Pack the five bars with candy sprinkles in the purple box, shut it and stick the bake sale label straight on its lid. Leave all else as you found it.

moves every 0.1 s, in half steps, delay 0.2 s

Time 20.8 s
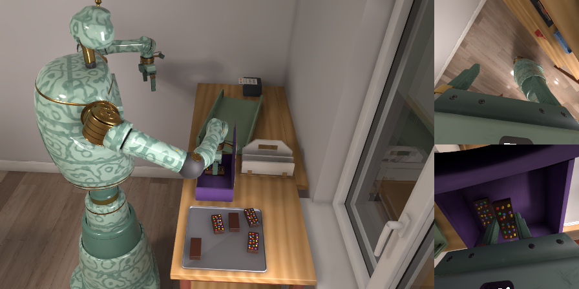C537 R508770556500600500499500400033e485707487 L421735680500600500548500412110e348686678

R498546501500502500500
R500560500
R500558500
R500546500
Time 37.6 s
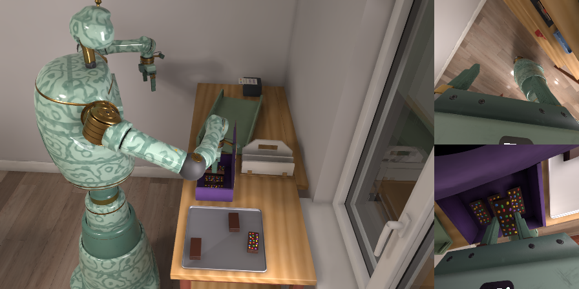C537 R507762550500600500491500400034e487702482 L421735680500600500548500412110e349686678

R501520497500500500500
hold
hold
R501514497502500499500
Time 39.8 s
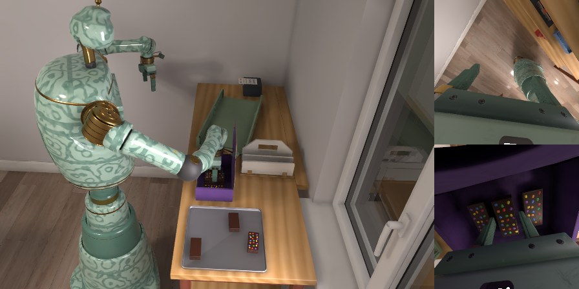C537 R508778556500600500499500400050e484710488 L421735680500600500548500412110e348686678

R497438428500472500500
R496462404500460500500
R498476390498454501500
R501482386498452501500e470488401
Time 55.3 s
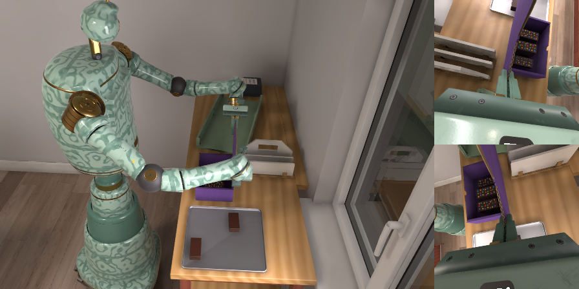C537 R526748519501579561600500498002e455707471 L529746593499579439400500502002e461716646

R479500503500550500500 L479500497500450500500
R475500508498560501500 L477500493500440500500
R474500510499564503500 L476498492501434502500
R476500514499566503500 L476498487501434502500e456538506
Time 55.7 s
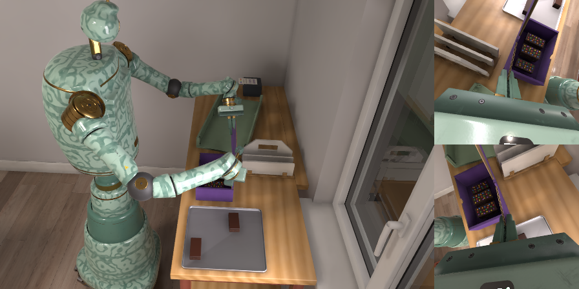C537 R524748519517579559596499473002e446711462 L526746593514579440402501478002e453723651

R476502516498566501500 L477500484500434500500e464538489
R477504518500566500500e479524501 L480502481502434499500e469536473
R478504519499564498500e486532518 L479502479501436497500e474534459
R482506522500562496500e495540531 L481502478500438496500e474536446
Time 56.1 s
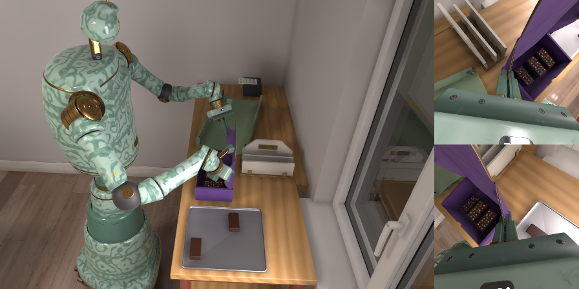C537 R520748521540579547577500436002e437713455 L522746591537579451420500440002e444731654

R483508524501560493500 L481504478498440492500
R482510522504556489500 L481508478498444487500
R482514522504552485500 L481510478497448484500
R481516520506544480500 L479512479497456479500
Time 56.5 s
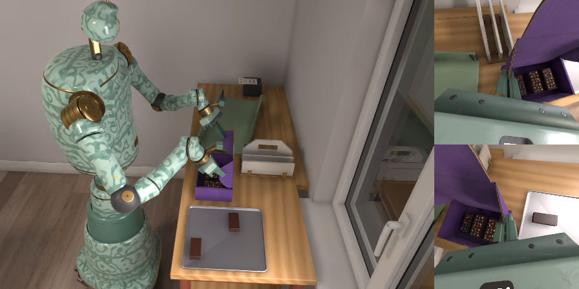C537 R515748526562576520534498406002e435722461 L517746586561576477463502407002e437739643

R479520517506538475500 L477514484495464476500
R479524512506526471500 L476518487495474471500e461516501
R477528507504516467500 L476522492497484466500
R477530502502506463500 L476526496500496462500
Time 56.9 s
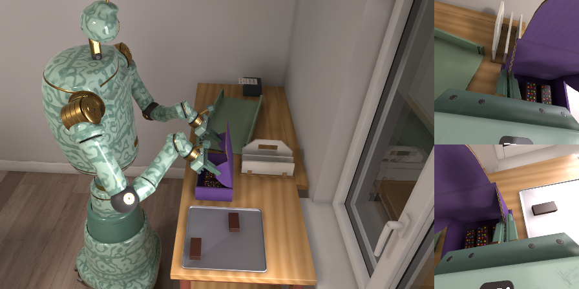C537 R511750530577564499500499400002e429733472 L513748583577564497497500400002e428745634

R478534500498500463500e461506479 L478530500503504461500
R480532496494494465500 L481530502506508462500
R484530494492490469500 L484526503509510467500
R488526494493490477500 L488520503508510476500
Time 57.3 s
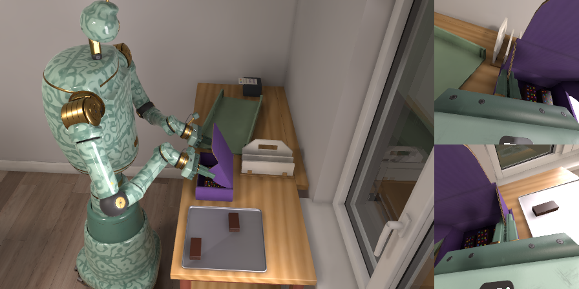C537 R507755531592540495493503400002e420737470 L508753582591541501503497400002e421746642

R492520497495494485500 L492514502507506483500
hold
hold
hold
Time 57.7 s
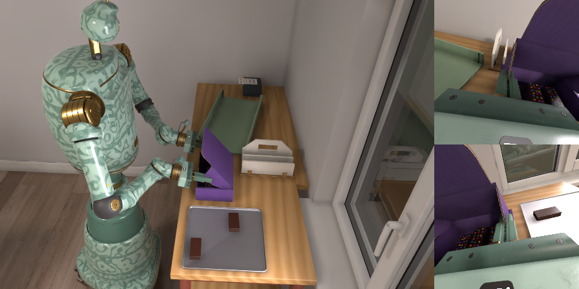C537 R504759530598521499499499400002e416737467 L505757583598522496496500400002e418745649

L501500497502500499500
hold
hold
R498506501499498503540
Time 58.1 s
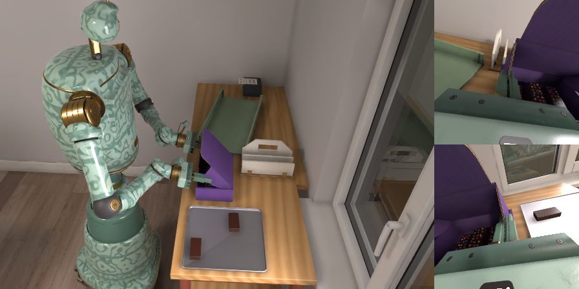C537 R504760530598520499499499400002e416737467 L505758583598521496496501400002e418745649

R498506501499498503540
R501504497499500503540
R501502497501500502528
R501500497500500500500
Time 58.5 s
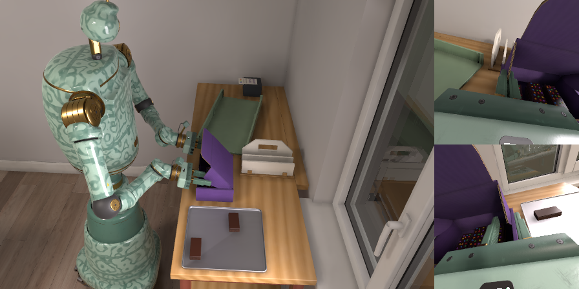C537 R504760530598520500500499400042e416737467 L505758583598521496496501400002e418745649

hold
R497500499
R478496500
R458488500499498503500
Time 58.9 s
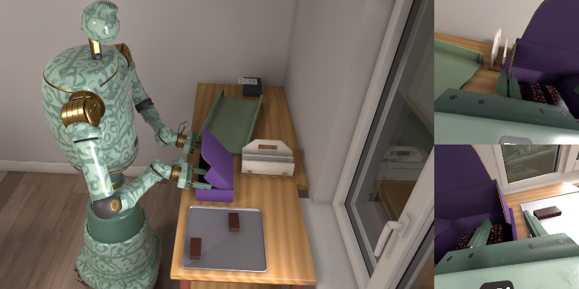C537 R504760530598521500500499400070e416737467 L505758583598521496496501400002e418745649

R443472496491492509500e480484467
R445458491482486518500e493468452
R466450485473478526500e515452444
R491446477465472534500e537438442
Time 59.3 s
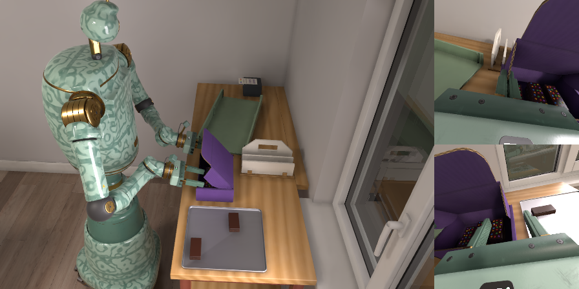C537 R495757530597525502504495400070e412736464 L505758583598521496496501400002e418745649

R511446468458470538500e550426447
R521450461456470537500e556420455
R531452454455472535500
R542452453457472536500
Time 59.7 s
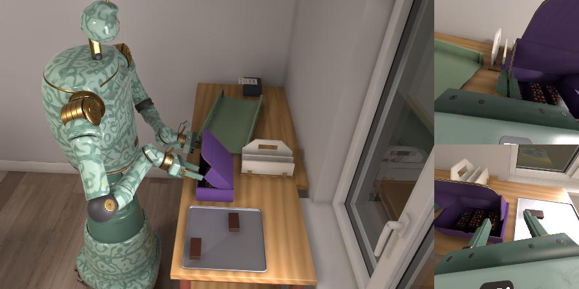C537 R493746524586550510527473407070e418723452 L506758583598521496496501400002e418745649

R556448469460470537500
R564444489463468538500
R562448523468464540500
R556456553472460540500
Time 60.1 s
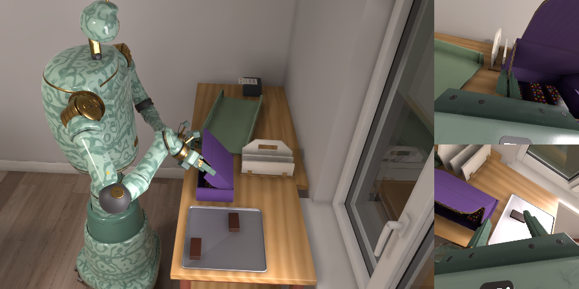C537 R503736516568572508554458427070e431707447 L505758583598521496496501400002e418745649

R540470578477458540500
R521484594480458541500
R505496602482458542500
R496502604482456542500
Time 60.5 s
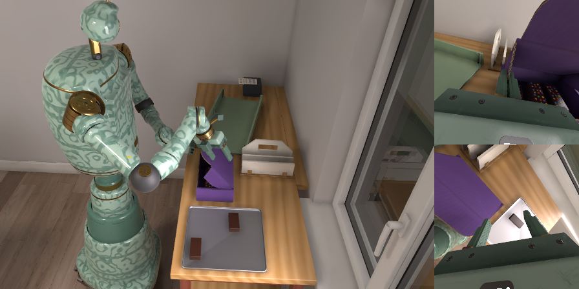C537 R514728528542590508582465455070e452697460 L505758583598521496496501400002e418745649

R488506599483458539500
R482510588486464536500
R482510569489472528500
R486508544493480517500
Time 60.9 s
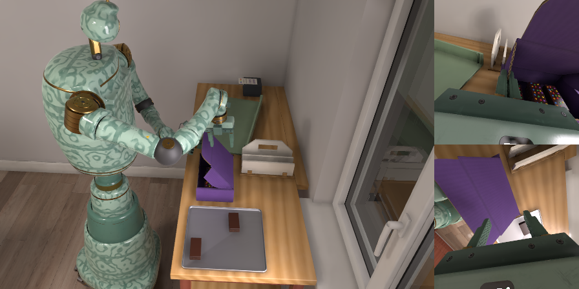C537 R513729549512599504598489486070e467689483 L506758583598521496496501400002e418745649

R491504522497490508500
R496502506499498503500
hold
hold
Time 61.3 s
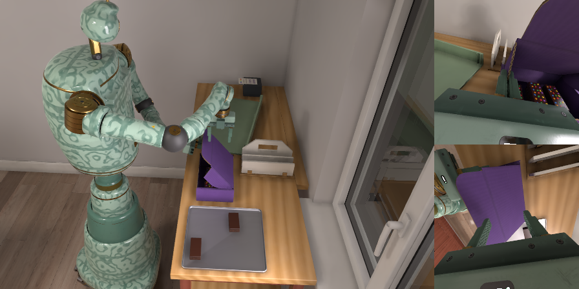C537 R511730557500600500600500499070e471686497 L506758583598521496495501400002e418745649

R487514495
R473530491502500499500
R470534492
R474530497
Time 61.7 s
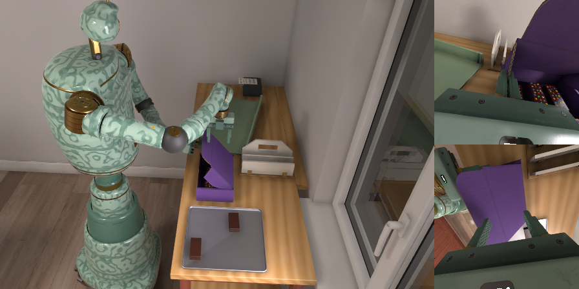C537 R509732557500600500600500499070e470687497 L506758583598521496495501400002e418745649

R478536500e489532492
R482544500
R493548499
R502546499499500503500
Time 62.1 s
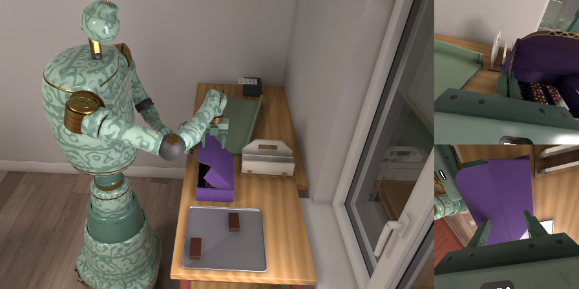C537 R504739556500600501600500499069e469692493 L505758583598520496495501400002e418745649

R508540498499502507500
R513538498499500512500
R517532498501500515500
R517528498501500520500
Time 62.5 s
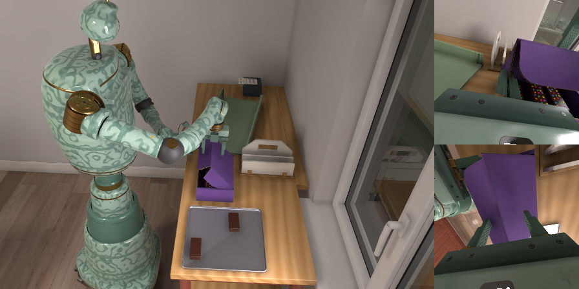C537 R505746556496600501600504498070e467697494 L505758583598520496495501400002e418745649

R515522499501500521500
R511518499500500522500
R506514499500500522500
R503510501500500524500 L498498501
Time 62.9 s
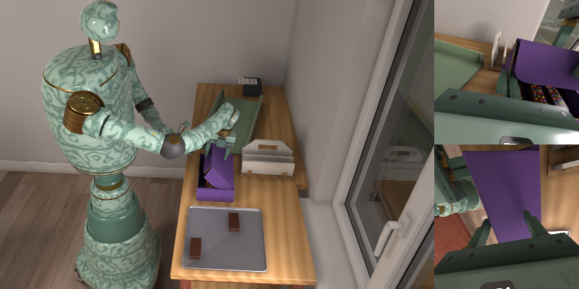C537 R508751556480598501598520498070e468698502 L506758583598521496496501400002e418745649

R500506500501500515500
R500504500
hold
hold
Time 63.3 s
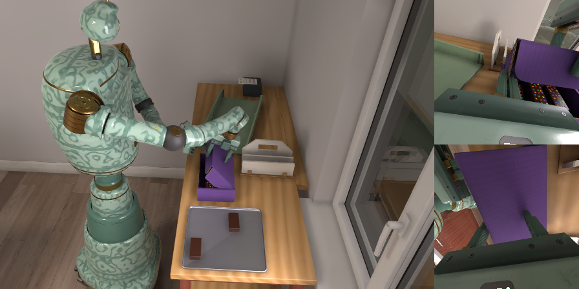C537 R508752556467594501594533499071e469696511 L506758583598521496496502400002e418745649

L497498499500500500514
hold
hold
L500500500
L491498500
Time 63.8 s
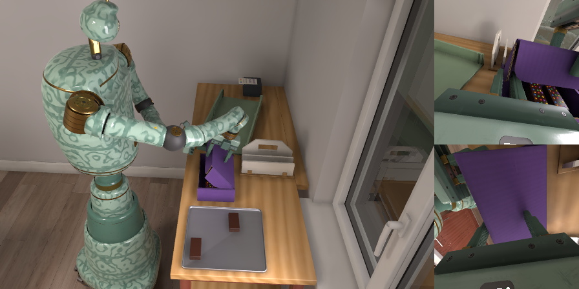C537 R508752556467594501594533499071e469696511 L505758583598521496496502400016e418745649

L471494500e486502509
L456490501e477504513
L450488502e470504512
R498506501499500498500 L446488504e465504510
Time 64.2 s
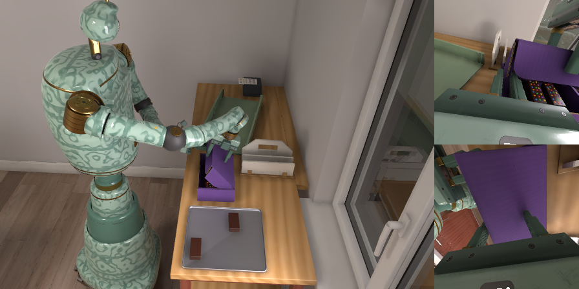C537 R508753556467594501594533499071e469696511 L501757583598521496496502400016e417745649

R496512500498500492500 L445488506e462502514
R489518501499500485500 L455488531505500502500e468494531
R486524498500502476500 L472490567515500508500e477480558
R484530499499502470500 L489494596521500512500e485466580
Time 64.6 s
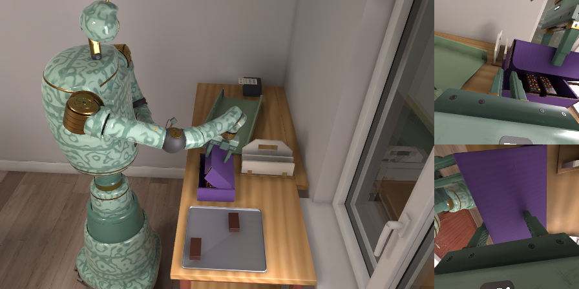C537 R508753556471596500596529499070e469697509 L490755584598522496496502400016e410746652

R482534500500500467500 L499494609524498513500e493454588
R484536499501500466500 L506496615524498513500e497444590
R486536498500500467500 L507496616525498515500e497434590
R488534497500500471500 L507496616525498515500e498426588
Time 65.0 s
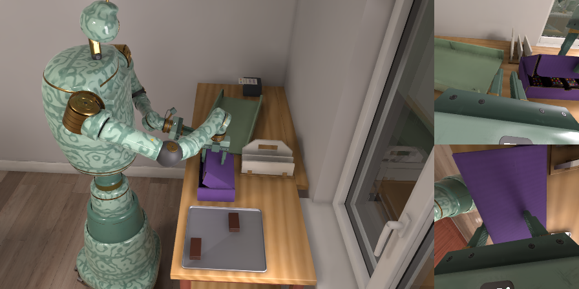C537 R505759556494600500600506498071e466703498 L488753604595530500495517401016e406740668

R490530498500500476500 L507494616525498515500
R492524497499502480500 L507494616525500515500
R495520498500502487500 L504492615525500515500
R496514497501500493500 L504494615525498515500
